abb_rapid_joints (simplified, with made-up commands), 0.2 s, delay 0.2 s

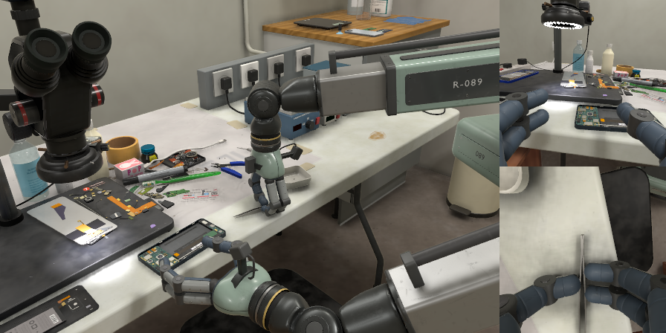R joints 20 82 94 0 -82 -128, 529 -343 -1, 0 0 -100, -31 95 0, 3, tips 0 -11 130, 12 10 131, -12 9 131. L joints -12 65 153 115 -47 -35, 707 -131 75, 60 -80 0, -80 -60 0, 69, tips 0 44 144, 12 -43 145, -12 -43 145. Torso joints 546. Camera 711 415 509, -17 -87 -46, -98 21 -3
T_ROB_R: MoveAbsJ [19.7,82.1,94.3,-0.1,-82.1,-127.6], v10, fine, tool0;
T_ROB_R: g_MoveTo 3.0;
T_ROB_R: Set_thumb [0.0,-10.8,129.7];
T_ROB_R: Set_index [11.5,9.6,130.6];
T_ROB_R: Set_middle [-11.5,9.0,130.9];
T_ROB_L: MoveAbsJ [-11.7,65.3,153.5,115.5,-47.2,-35.0], v10, fine, tool0;
T_ROB_L: g_MoveTo 69.1;
T_ROB_L: Set_thumb [0.0,43.6,144.1];
T_ROB_L: Set_index [11.5,-42.5,144.9];
T_ROB_L: Set_middle [-11.5,-42.7,144.9];
Set_torso [546.1];

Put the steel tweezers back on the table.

T_ROB_R: MoveAbsJ [19.7,82.0,94.2,-0.1,-82.0,-127.5], v10, fine, tool0;
T_ROB_R: g_MoveTo 8.2;
T_ROB_R: Set_thumb [0.0,-14.7,129.6];
T_ROB_R: Set_index [11.5,13.6,130.6];
T_ROB_R: Set_middle [-11.5,13.0,131.0];
T_ROB_L: g_MoveTo 69.4;
T_ROB_L: Set_thumb [0.0,43.7,144.1];
T_ROB_L: Set_index [11.5,-42.8,144.9];
T_ROB_L: Set_middle [-11.5,-43.0,144.9];
